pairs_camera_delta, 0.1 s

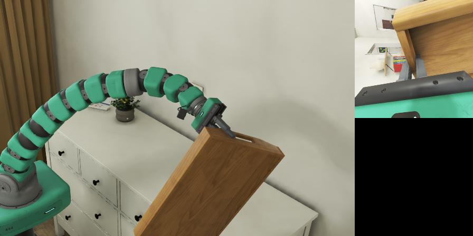R 153 56 1235, 60 65 -47, -49 76 42, 11. Camera 1152, 5 -88 -47

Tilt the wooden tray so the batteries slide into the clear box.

position x=-1 y=-2 z=+1 rotation rx=-0.9 ry=-0.2 rz=-1.0 grip=-11
